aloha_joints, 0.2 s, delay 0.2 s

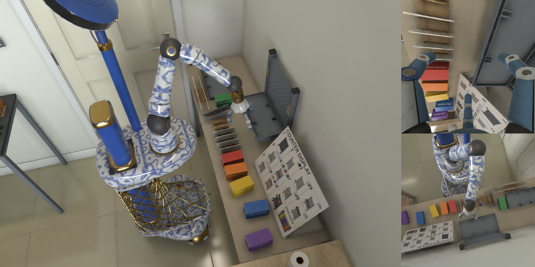R joints -53 30 -63 120 36 39 -6, 484 -17 994, 18 -10 -98, 89 -42 21, 123, tips 0 -73 147, 59 34 146, -58 34 147. Torso joints 577. Base. Camera 56 -964 2217, 12 60 -79, 95 -29 -8
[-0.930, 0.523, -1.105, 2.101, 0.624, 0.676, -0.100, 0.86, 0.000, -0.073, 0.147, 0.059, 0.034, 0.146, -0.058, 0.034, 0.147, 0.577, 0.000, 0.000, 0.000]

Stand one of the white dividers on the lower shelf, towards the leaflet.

[-0.962, 0.478, -1.077, 2.149, 0.577, 0.655, -0.183, 0.63, 0.000, -0.059, 0.147, 0.041, 0.024, 0.146, -0.043, 0.024, 0.147, 0.577, 0.000, 0.000, 0.000]
